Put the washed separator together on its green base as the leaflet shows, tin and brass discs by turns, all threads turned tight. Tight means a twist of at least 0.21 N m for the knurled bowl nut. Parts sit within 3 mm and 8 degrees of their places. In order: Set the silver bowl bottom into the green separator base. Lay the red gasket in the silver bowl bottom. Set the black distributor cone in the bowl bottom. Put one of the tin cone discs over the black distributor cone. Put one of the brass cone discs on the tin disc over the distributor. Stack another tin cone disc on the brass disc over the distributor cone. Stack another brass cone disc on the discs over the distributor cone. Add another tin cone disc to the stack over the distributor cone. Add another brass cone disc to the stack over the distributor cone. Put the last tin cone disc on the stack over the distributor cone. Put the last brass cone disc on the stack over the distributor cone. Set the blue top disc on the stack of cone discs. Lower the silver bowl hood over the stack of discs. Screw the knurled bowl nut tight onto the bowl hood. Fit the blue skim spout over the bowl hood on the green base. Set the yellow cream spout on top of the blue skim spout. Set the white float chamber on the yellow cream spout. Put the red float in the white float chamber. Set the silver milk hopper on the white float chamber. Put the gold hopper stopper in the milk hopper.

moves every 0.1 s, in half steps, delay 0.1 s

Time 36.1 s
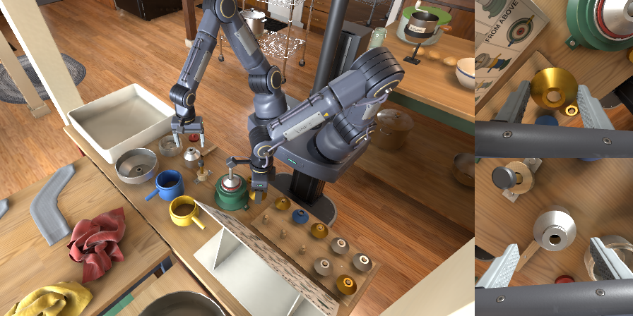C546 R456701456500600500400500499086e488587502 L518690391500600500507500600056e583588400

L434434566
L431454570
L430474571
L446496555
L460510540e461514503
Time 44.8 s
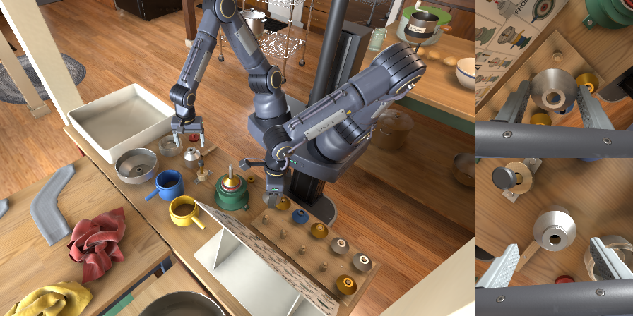C546 R456701456500600500400500499086e488587501 L527684383500600500507500600056e594586401

L421474579
L421476579
L421480579
L423486578
L434496570
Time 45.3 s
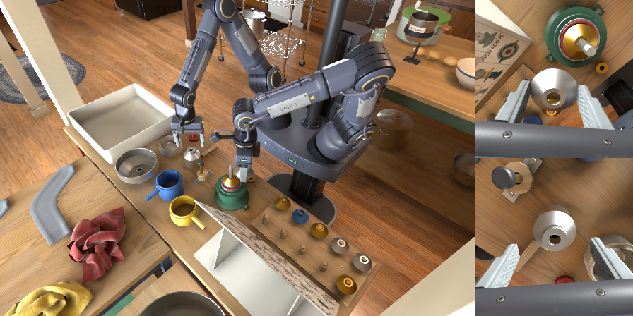C546 R456701456500600500400500499086e488587501 L506678403500600500507500600056e579587404

L452508550
L475512527
L491508511
hold
hold
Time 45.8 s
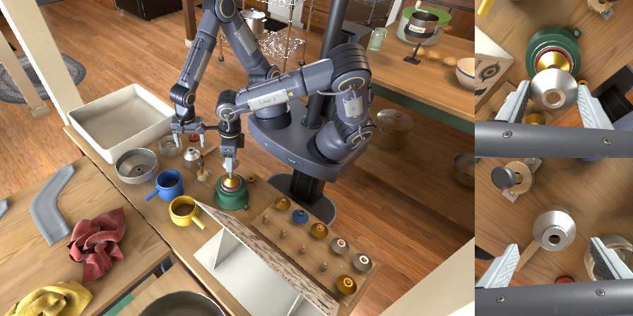C546 R455701456500600500400500499086e488587501 L497680412500600500507500600056e569590408

hold
hold
L503498498e502504492
hold
L504500499
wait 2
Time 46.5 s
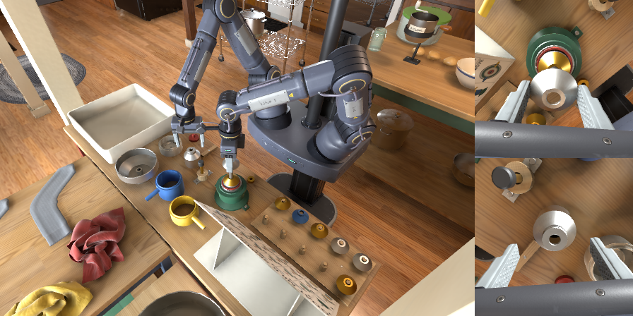C546 R455701456500600500400500499086e488587502 L497680412500600500508500600056e569590406

hold
L502514499
L500534500
L501556502
L503570501
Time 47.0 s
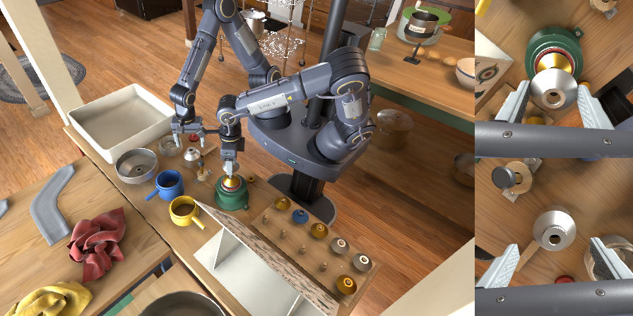C546 R455701456500600500400500499086e488587502 L497684412500600500508500600056e568591406

L503570501
L503560501
L501540502
L503524501501500502512
L503510501
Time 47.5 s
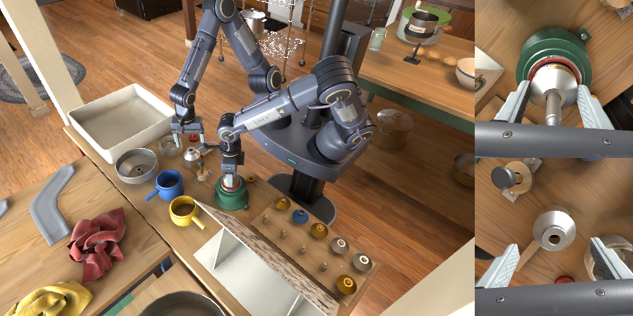C546 R455701456500600500400500499086e488587502 L497699412500600500508500600056e561595404

hold
hold
hold
hold
L517490500
L537484497
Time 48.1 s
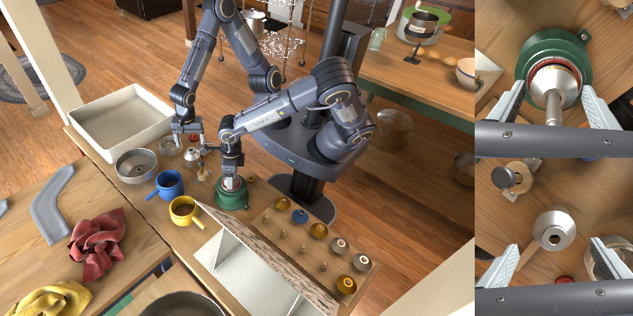C546 R455701456500600500400500499086e488587502 L497700412500600500508500600068e561596404

L564482490
L585488482500500500504
L599500478
L601514474
L598524473
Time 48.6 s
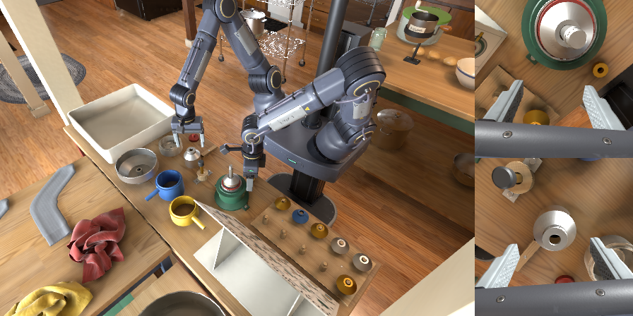C546 R456701456500600500400500499086e488587502 L516698408499600500508500600072e575589403

L597532472499500498500
L594536471
L585534475
L567528480
L549518486
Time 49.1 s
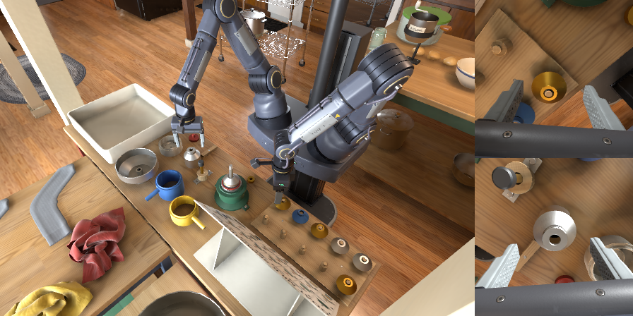C546 R456701456500600500400500499086e488587502 L540707401500600500507500600072e588587401

L525508495
hold
hold
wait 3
L498500501
hold
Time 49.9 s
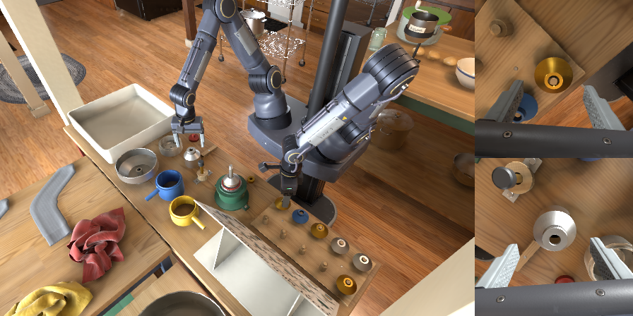C546 R456701456500600500400500499086e488587501 L544709400500600500507500600072e590586401

hold
hold
L503514501
L501528502
L501540502
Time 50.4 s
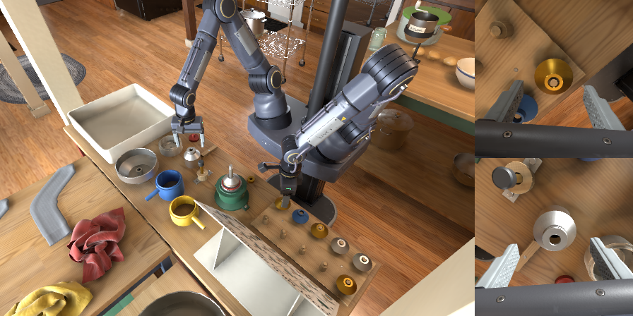C546 R456701456500600500400500499086e488587502 L544710400500600500507500600072e589587400

L501542502
L501534502
L501520502
L503510501
hold
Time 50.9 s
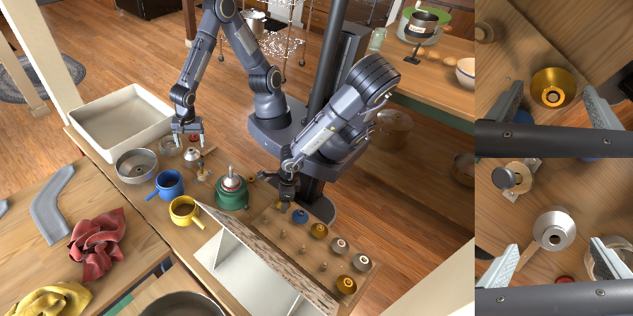C546 R456701456500600500400500499086e488587502 L544719400500600500507500600072e580591397

hold
L501498502500500500482
hold
hold
hold
L502498499500500500496
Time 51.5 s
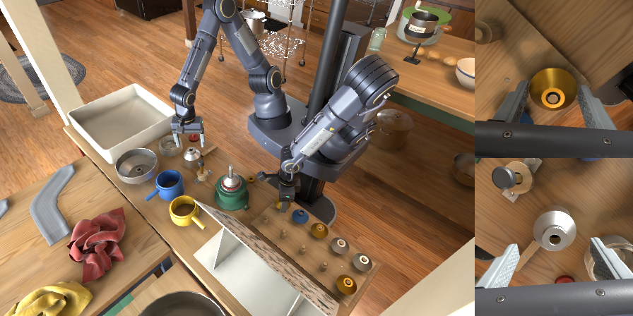C546 R456701456500600500400500499086e488587502 L544719400500600500508500600057e580591397

hold
L501496502
L501482502
L499460503
L488430504
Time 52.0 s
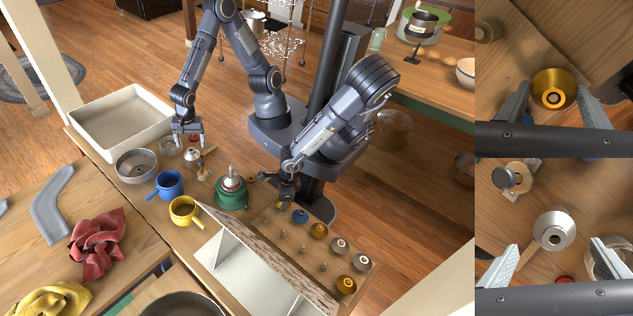C546 R455701456500600500400500499086e488587502 L544718400500600500508500600056e581590397

L474408508
L454400515
L439402518
L424408521
L419420524
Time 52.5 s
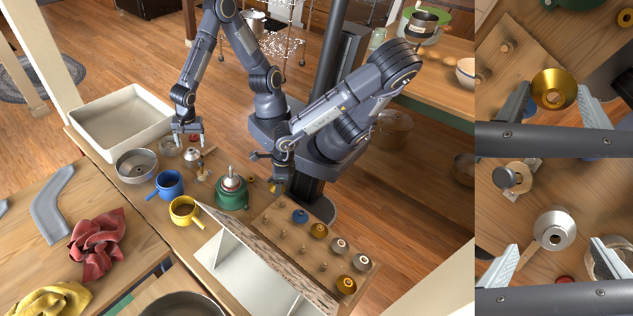C546 R456701456500600500400500499086e488587501 L535696402500600500508500600056e593584404

L409430527
L405442527
L396458529
L396476529
L417498524
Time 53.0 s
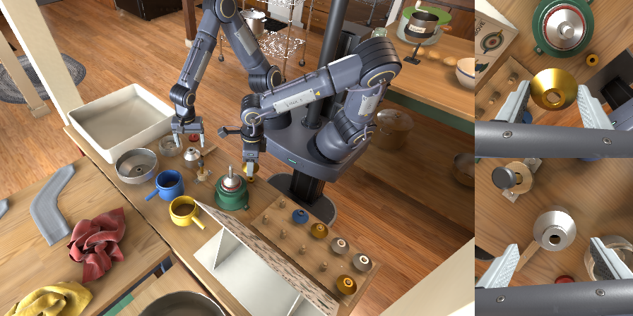C546 R456701456500600500400500499086e488587501 L510679409500600500508500600056e581586406

L444510517
L474510508
L494504502
hold
hold
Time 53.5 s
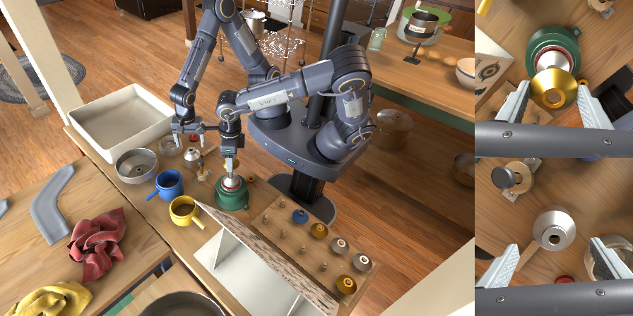C546 R456701456500600500400500499086e488587502 L497680412500600500508500600056e569590407

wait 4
L502512499
L502530499
L502556499
L503568501
L503568501
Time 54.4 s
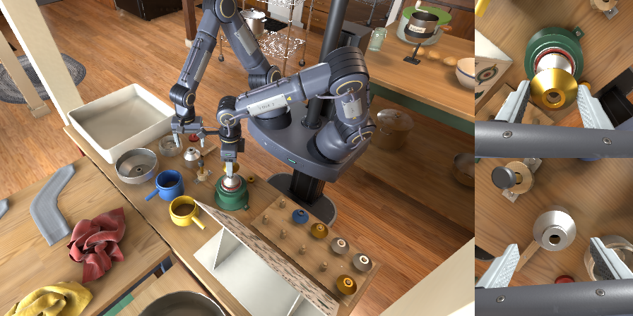C546 R455701456500600500400500499086e488587502 L497686412500600500508500600056e567591406

L503552501
L503536501
L503522501500500500512
L501510502
hold
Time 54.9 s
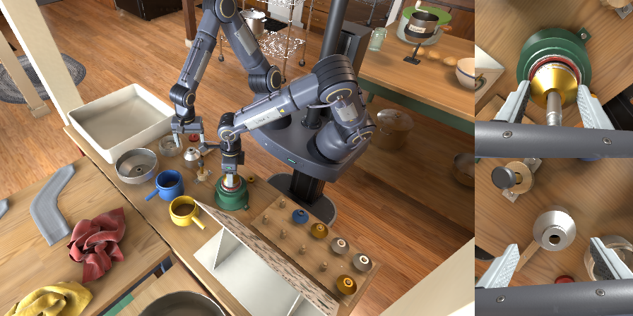C546 R455701456500600500400500499086e488587502 L497699412500600500507500600056e561595405

hold
L503498501
hold
hold
hold
L520494498
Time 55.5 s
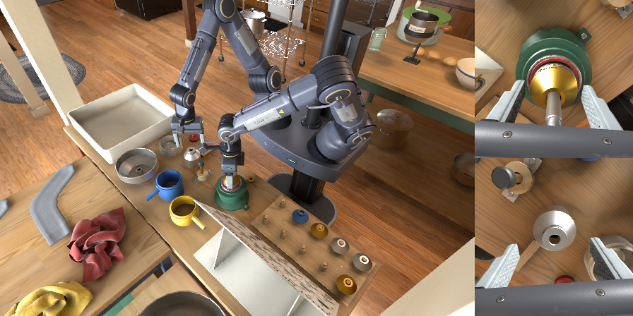C546 R455701456500600500400500499086e488587502 L497699412500600500507500600068e561596405

L544488494498500501504
L575484482
L596484470
L607490457
L603496453
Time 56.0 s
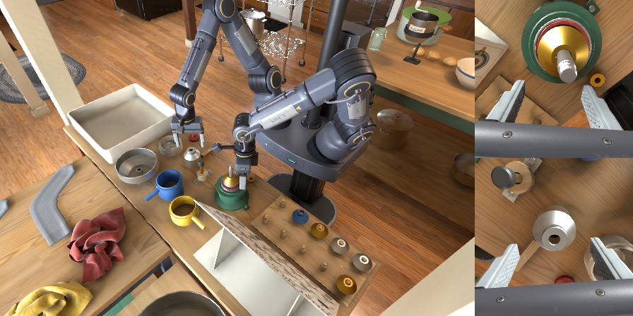C546 R455701456500600500400500499086e488587502 L511697408500600499508501600068e573590404

L600502448502498499500
L600506440
L599512436
L596514435
L594514435
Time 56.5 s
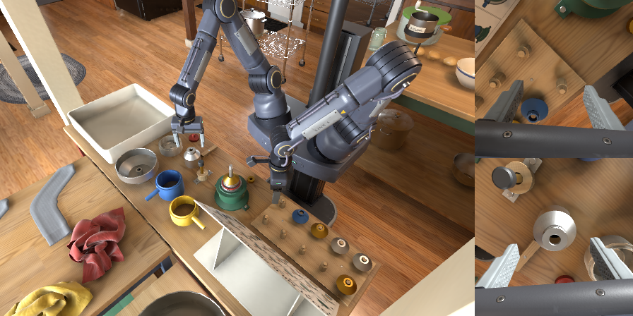C546 R456701456500600500400500499086e488587502 L537698394500600500507500600072e593585402

L592516433
L591518434
L589520436
L589520436
L591520434
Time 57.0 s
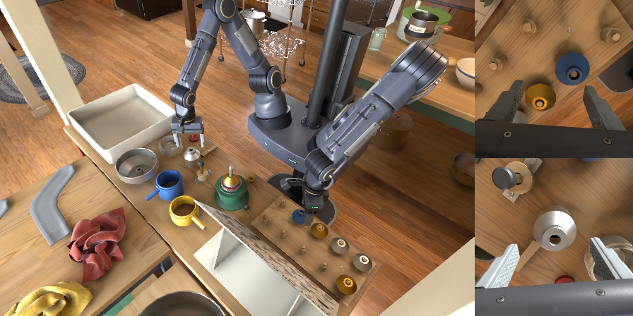C546 R456701456500600500400500499086e488587502 L561703377500600500507500600072e607585401

L592520433
L590522437
L570516454
L550510470
L524504486
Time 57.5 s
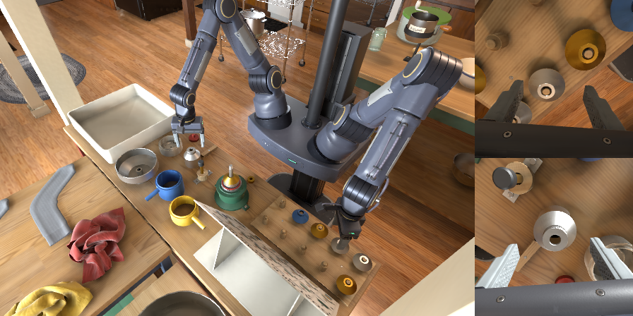C546 R456701456500600500400500499086e488587502 L583708361500600501507499600072e613587398

L508500497
L501498502
hold
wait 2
L499498503
L498498504
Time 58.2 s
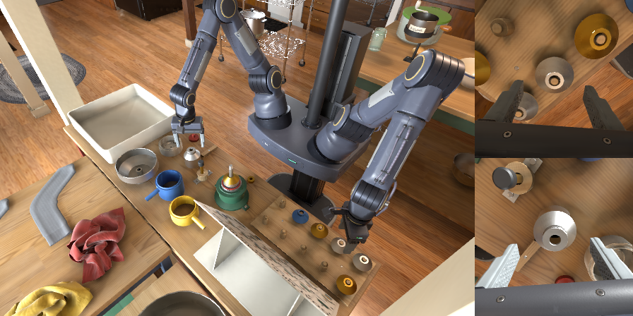C546 R456701456500600500400500499086e488587501 L586709359500600500507500600072e614588398

hold
hold
hold
L499510503
L499522503
L499536503
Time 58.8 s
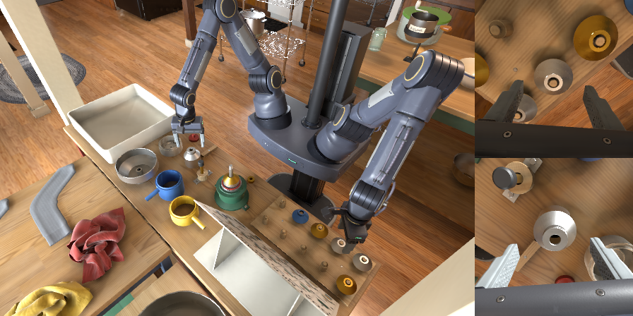C546 R456701456500600500400500499086e488587501 L586710359500600500507500600072e614588397

L501542502
L501538502
L501526502
L501514502
hold
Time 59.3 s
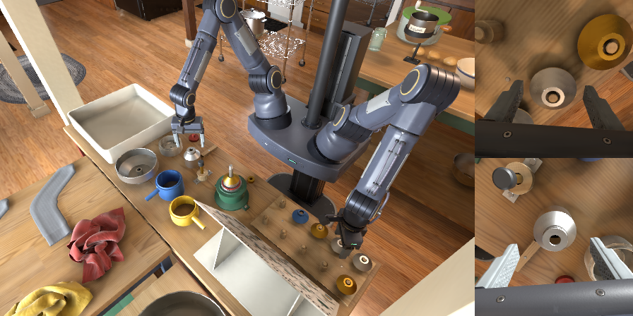C546 R456701456500600500400500499086e488587501 L586719359500600500507500600072e610592391

hold
L501498502498500501482
hold
L501498502
hold
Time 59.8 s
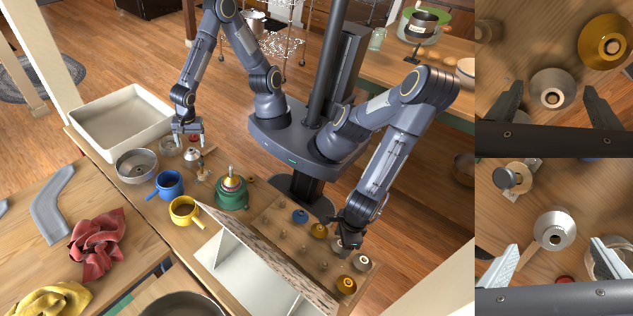C546 R456701456500600500400500499086e488587502 L586719359500600500507500600072e610592390

hold
hold
L498496501500500500496
L498480501
L495462503
L479440515
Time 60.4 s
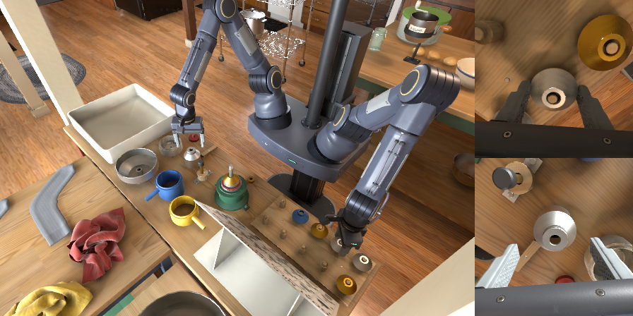C546 R456701456500600500400500499086e488587501 L585718359500600500507500600056e611592391

L457426530
L435426543
L422436549
L413444553
L410448556
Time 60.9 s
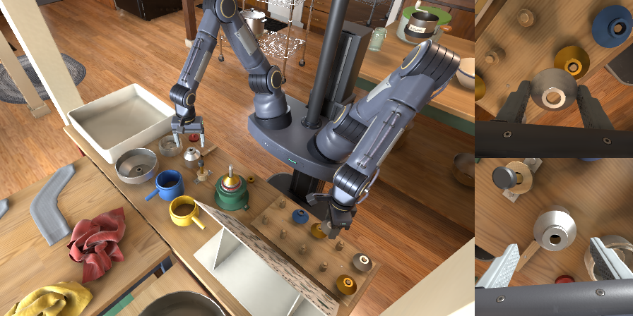C546 R456701456500600500400500499086e488587501 L573701367500600499507501600056e612585403

L409452558
L408456557
L407460559
L406462558e465504488
L405464559
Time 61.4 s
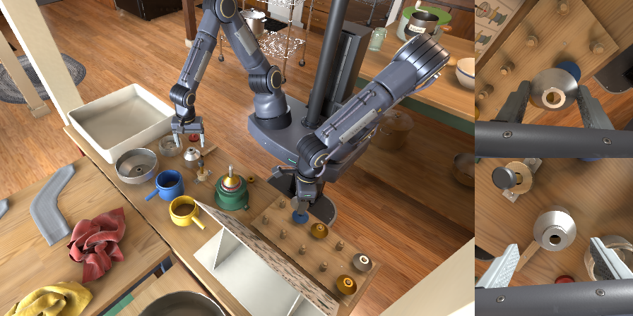C546 R456701456500600500400500499086e488587501 L549689381500600499507501600056e607583405

L406468558
L406470561
L406472561
L403474560
L405478559
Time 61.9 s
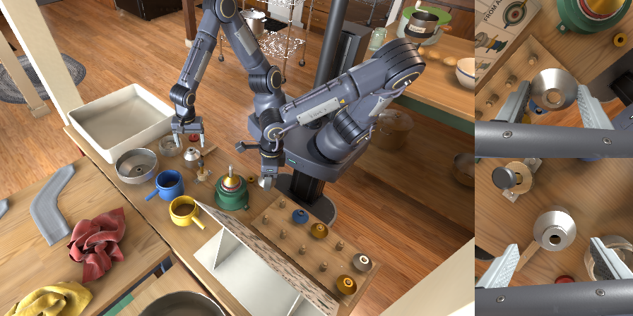C546 R456701456500600500400500499086e488587501 L524681396500600499507501600056e592585403

L405484559
L408490557
L427502546
L453512530
L480512514
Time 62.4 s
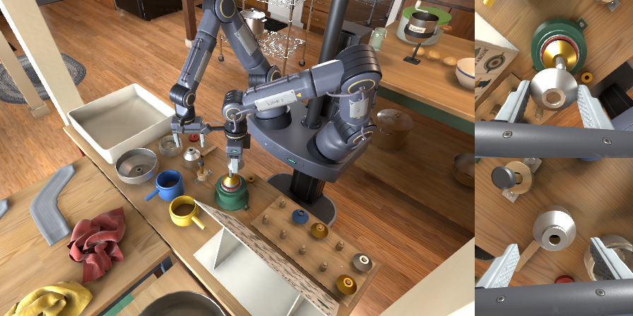C546 R455701456500600500400500499086e488587502 L500678411500600499507500600056e572589405

hold
hold
L503498501
hold
hold
hold
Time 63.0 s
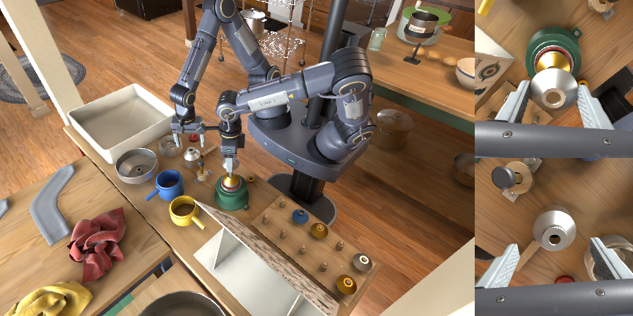C546 R455701456500600500400500499086e488587502 L497680412500600500507500600056e569590405

L503498498
hold
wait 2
L503512501
L501530502
L503552501
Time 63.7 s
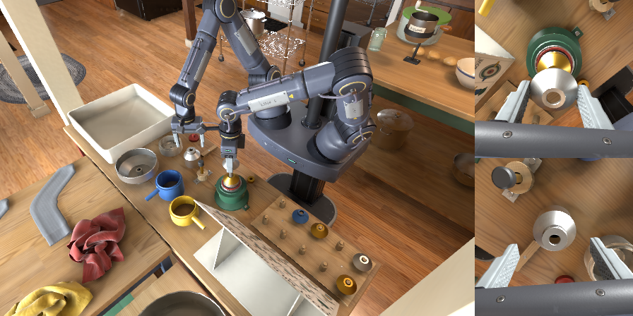C546 R456701456500600500400500499086e488587502 L497681412500600500507500600056e569591405

L503566501
L503562501
L503550501
L501532502
L503522501500500500512
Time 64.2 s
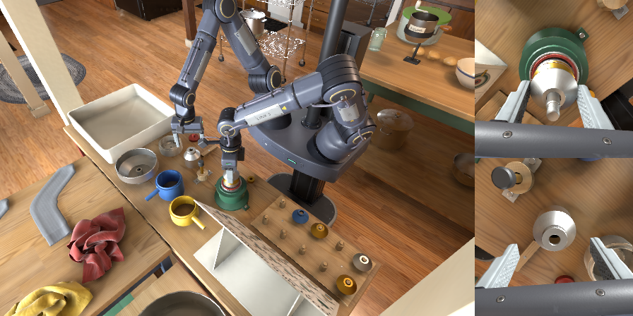C546 R455701456500600500400500499086e488587502 L497695412500600500507500600056e563595404

L503510501
hold
hold
hold
hold
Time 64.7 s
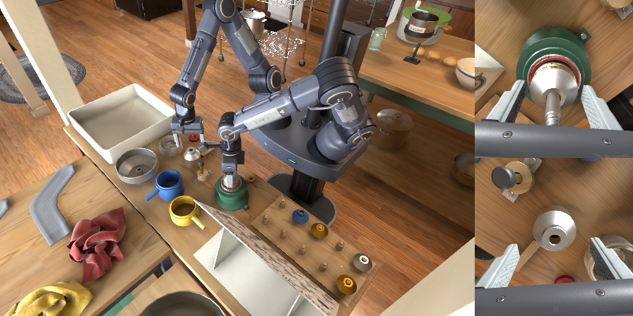C546 R455701456500600500400500499086e488587502 L497698412500600500507500600068e562596403

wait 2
L520496498
L540494494501500502504
L570492485
L589492477
L601496466
L599500460
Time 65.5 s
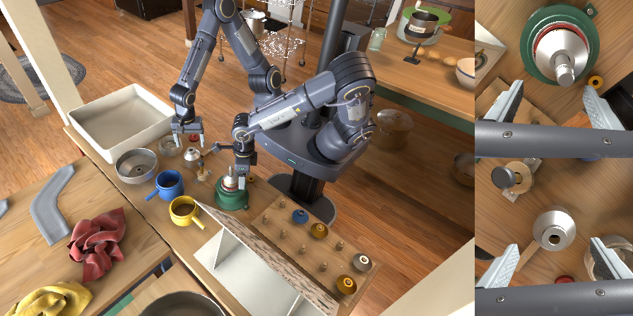C546 R455701456500600500400500499086e488587502 L510697409499600500507500600072e572591402

L597506454
L597510450
L593514445
L590516444499502498500
L588518441
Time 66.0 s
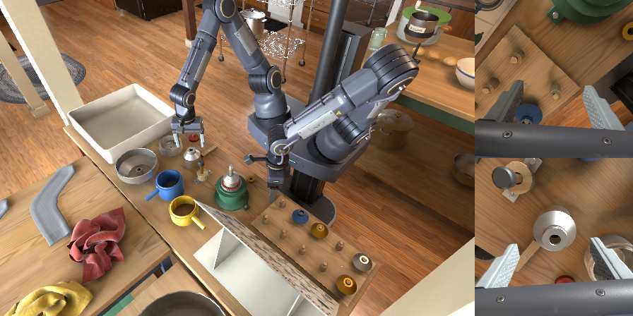C546 R456701456500600500400500499086e488587502 L534699397499600500507500600072e592586400

L588520441
L587520442
L588522441
L587524442
L583522447
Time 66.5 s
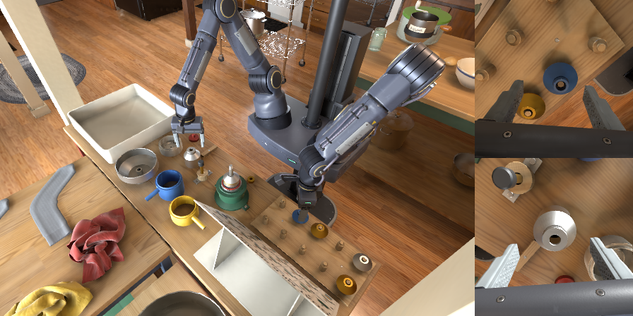C546 R456701456500600500400500499086e488587502 L557704382499600500508500600072e605586400

L567518460
L548512474
L524504488
L509500496
hold
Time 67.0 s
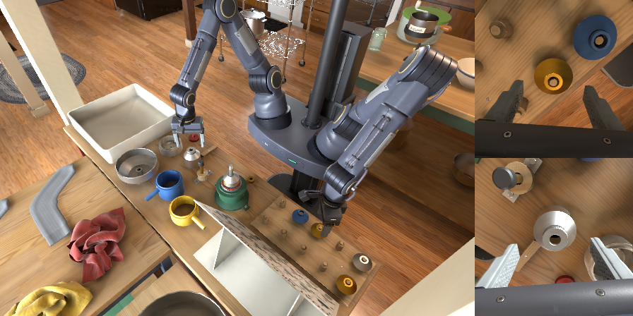C546 R456701456500600500400500499086e488587501 L572709373500600500508500600072e610587399

hold
hold
hold
L499498503
hold
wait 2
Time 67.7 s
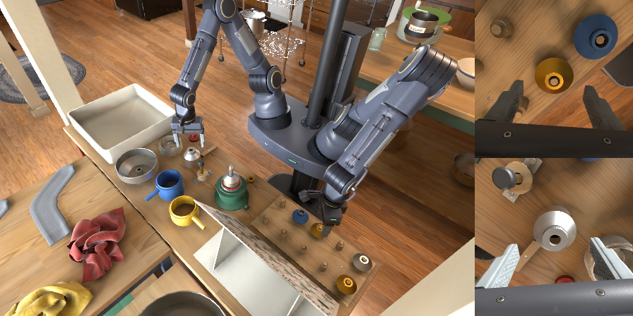C546 R456701456500600500400500499086e488587501 L572709373500600500508500600072e610587399

L499510503
L498522504
L499536503
L501540502
L501536502
L499528503
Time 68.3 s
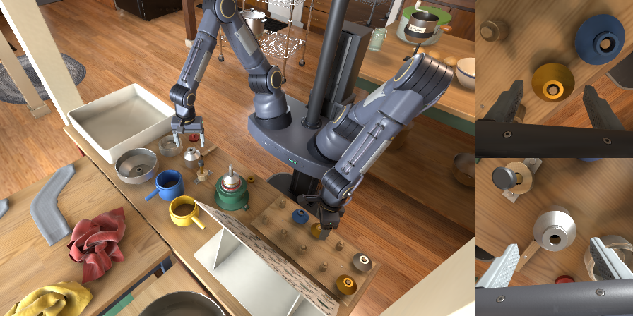C546 R456701456500600500400500499086e488587501 L572715373500600500508500600072e606589394

L501514502
L501504502
hold
L500498500500500500482
hold
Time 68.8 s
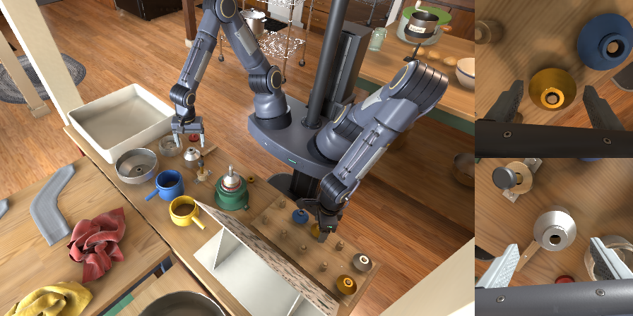C546 R456701456500600500400500499086e488587502 L572719373500600500508500600072e604591391

hold
L501500502
hold
hold
L501490502
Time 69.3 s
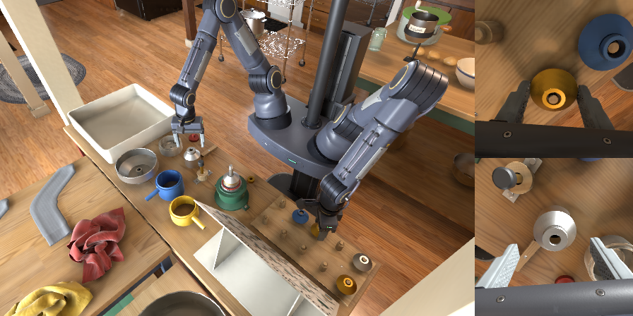C546 R456701456500600500400500499086e488587502 L572719373500600500508500600057e604591391

L501474502500500500496
L490452507
L473434517
L453424528
L436426537
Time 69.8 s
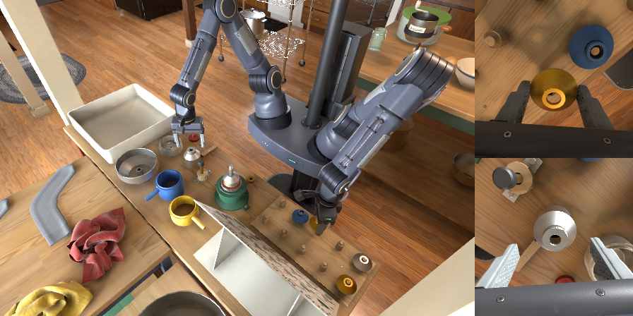C546 R456701456500600500400500499086e488587502 L568708375500600500508500600056e608587397

L423434544
L415440547
L414446548
L412452549
L411456550
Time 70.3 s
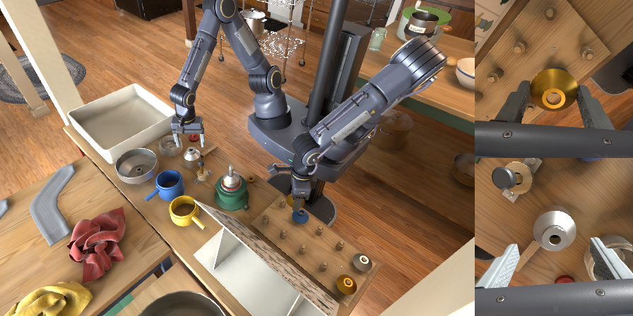C546 R456701456500600500400500499086e488587501 L547692386500600500507500600056e605584404

L412458549
L408460549
L408462549
L407466552e437514493
L406470553
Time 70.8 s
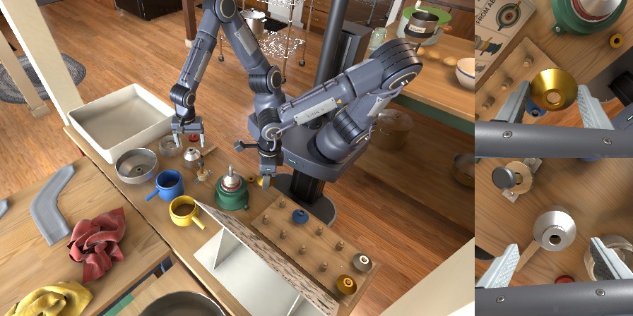C546 R456701456500600500400500499086e488587501 L523682398500600500507500600056e593585403

L406476551
L406482551
L422494545
L442508533
L470512516
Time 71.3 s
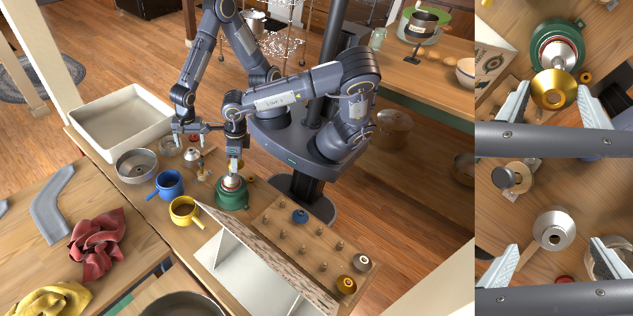C546 R455701456500600500400500499086e488587502 L500678411501600500508500600056e573589404

L490508507
hold
hold
hold
hold
hold
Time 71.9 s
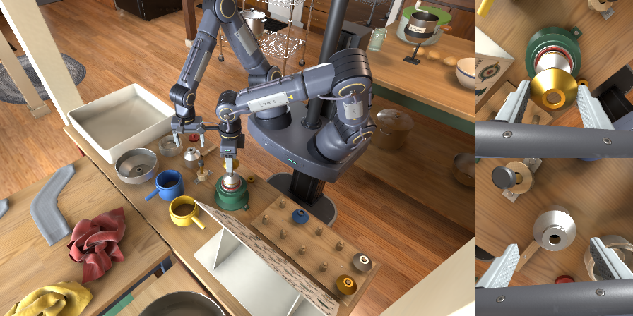C546 R455701456500600500400500499086e488587502 L497680412500600500508500600056e569591405

L503498498
hold
L504498499
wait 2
L501522502
L500546500
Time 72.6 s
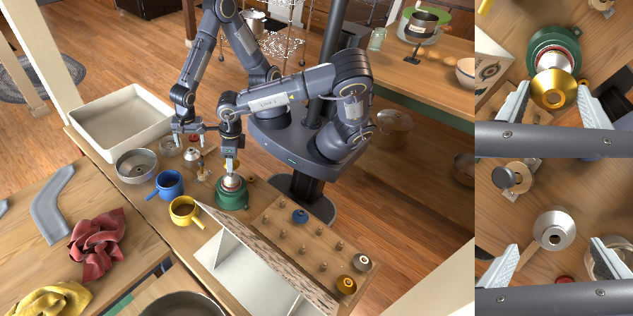C546 R455701456500600500400500499086e488587502 L497680412500600500508500600056e570591404

L500568500
L503572501
L504558502
L503534501501500502512
L503514501
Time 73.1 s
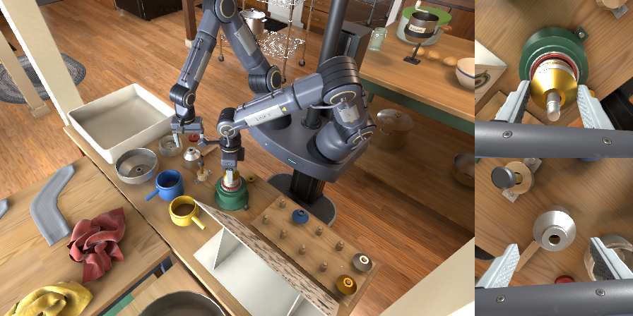C546 R455701456500600500400500499086e488587502 L497695412500600500507500600056e563595403

L503504501500500500500
hold
hold
hold
hold
